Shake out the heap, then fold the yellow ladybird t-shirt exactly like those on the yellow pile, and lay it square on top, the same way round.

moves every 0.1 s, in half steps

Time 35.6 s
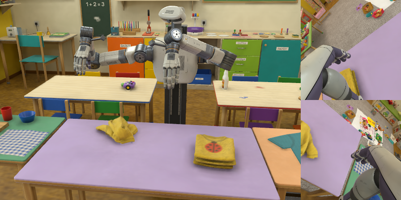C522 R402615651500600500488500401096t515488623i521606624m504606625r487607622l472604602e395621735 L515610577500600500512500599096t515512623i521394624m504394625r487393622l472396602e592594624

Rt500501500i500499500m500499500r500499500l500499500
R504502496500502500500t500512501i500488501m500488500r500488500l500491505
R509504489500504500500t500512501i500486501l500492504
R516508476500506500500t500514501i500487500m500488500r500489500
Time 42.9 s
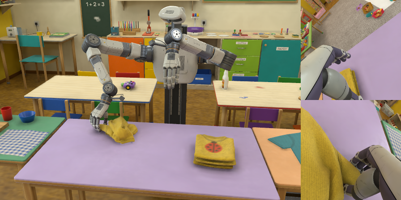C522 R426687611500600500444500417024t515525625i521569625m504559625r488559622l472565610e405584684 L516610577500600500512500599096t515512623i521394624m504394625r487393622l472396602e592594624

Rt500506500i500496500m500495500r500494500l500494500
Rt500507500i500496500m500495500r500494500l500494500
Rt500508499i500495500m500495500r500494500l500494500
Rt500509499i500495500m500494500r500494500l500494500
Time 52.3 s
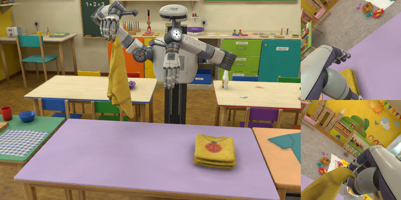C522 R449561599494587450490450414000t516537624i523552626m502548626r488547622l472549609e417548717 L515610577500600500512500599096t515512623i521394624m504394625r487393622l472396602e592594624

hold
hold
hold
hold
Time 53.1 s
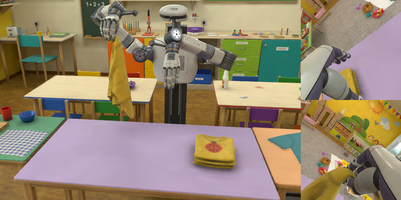C522 R449561599494587450490450414000t516537624i523552626m502548626r488547622l472549609e417548717 L515610577500600500512500599096t515512623i521394624m504394625r487393622l472396602e592594624

hold
hold
hold
hold
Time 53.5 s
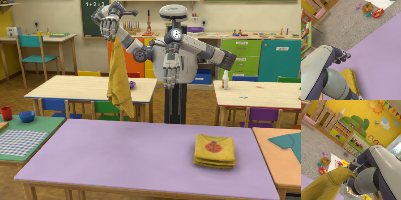C522 R449561599494587450490450414000t516537624i523552626m502548626r488547622l472549609e417548717 L515610577500600500512500599096t515512623i521394624m504394625r487393622l472396602e592594624

hold
L499504503500500504500
L497508503502500508500
L498516505502500514500
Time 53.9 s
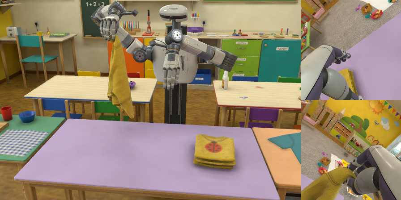C522 R449561599494587450490450414000t516537624i523552626m502548626r488547622l472549609e417548717 L515611578496600501512500599096t515512623i521394624m504394625r487393622l472396602e593596624

L497520508502500519500
L496528511503500525500
L494532511505500529500
L492536512504500531500
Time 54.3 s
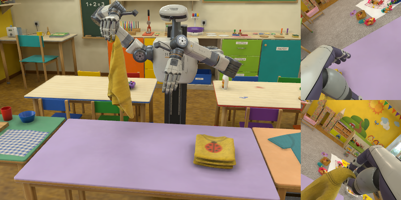C522 R449561599494587450490450414000t516537624i523552626m502548626r488547622l472549609e417548717 L513617580479598503512500599096t515512623i521394624m504394625r487393622l472396602e599604624

L492536512504500531500
L491536513504500531500
L491536513504500531500
L493538514504500531500
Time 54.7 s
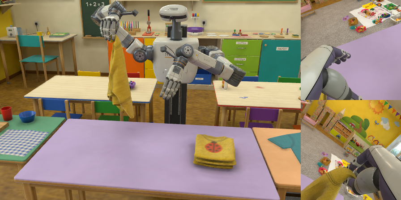C522 R449561599494587450490450414000t516537624i523552626m502548626r488547622l472549609e417548717 L511624583458590505512500599096t515512623i521394624m504394625r487393622l472396602e606616625

L493538514504500531500
L492538512505500531500e533558520
L492538512505500531500e530556521
L491536513504500531500e529558524
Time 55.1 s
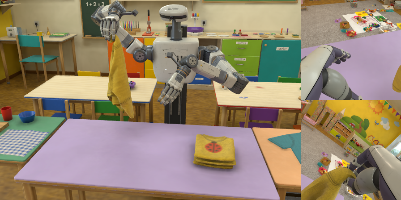C522 R449561599494587450490450414000t516537624i523552626m502548626r488547622l472549609e417548717 L508631586439579507512500599096t515512623i521394624m504394625r487393622l472396602e612628629

L491538513504500531500
L492538515504500531500
L492538512504500531500
L491538513504500531500
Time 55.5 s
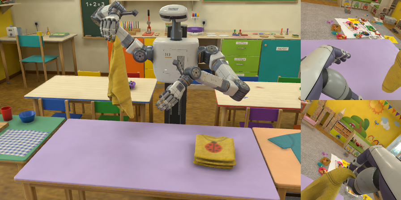C522 R449561599494587450490450414000t516537624i523552626m502548626r488547622l472549609e417548717 L506638588423563509512500599096t515512623i521394624m504394625r487393622l472396602e617640635

L491540513504500531500
L492538515504500531500
L492538515504500531500
L492534512505500529500
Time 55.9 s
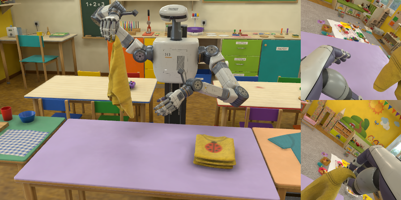C522 R449561599494587450490450414000t516537624i523552626m502548626r488547622l472549609e417548717 L504645591411545511512500599096t515512623i521394624m504394625r487393622l472396602e619653643

L493528510504500522500
L494522507503500516500
L495514504501500513500
L496508502
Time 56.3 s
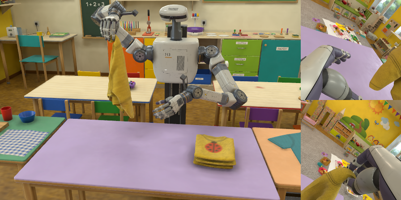C522 R449561599494587450490450414000t516537624i523552626m502548626r488547622l472549609e417548717 L502648593407534512512500599096t515512623i521394624m504394625r487393622l472396602e619660648

hold
hold
hold
L492500497500502500500t500496501i500505501m500505500r500505500l500503502
L480500494501506502500
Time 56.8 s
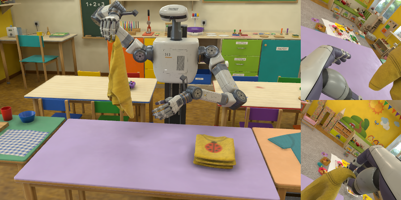C522 R450561599494587450490450414000t516537624i523552626m502548626r488547622l472549609e417548717 L501649592407534512513500599096t515510624i521398625m504397625r488396622l472397603e619660648

L463502491501514502500t500496501i500507501m500505500r500505500l500503502e480474472
R500500500 L448502489499518503500t500495500i500504500m500505500r500505500l500504502e473466462
L444502489499518503500t500491502i500503501m500502500
L443502491502516504500t500497500i500500499m500502500
